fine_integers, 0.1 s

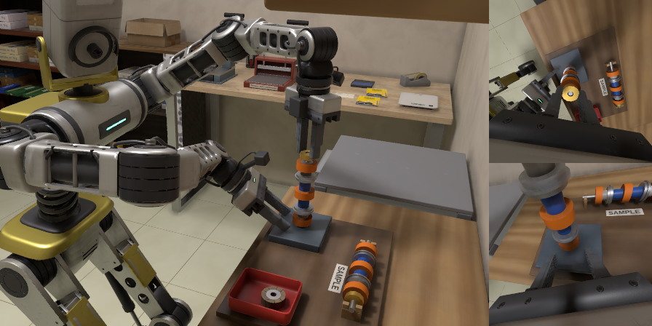R 483 42 45, 76 16 -63, 21 -98 0, 54. L 523 49 209, 1 -1 -100, 79 -62 1, 29. Base. Camera 648 -786 554, -27 87 -41, 95 31 2
48339,4231,4520,-27392,-2898,-13111,5378,52262,4930,20854,28181,13727,39,2891,0,0,0

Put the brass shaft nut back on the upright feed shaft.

48360,4132,3639,-27582,-2912,-12814,5378,52410,5069,20254,30744,6523,92,14,-15,1,1
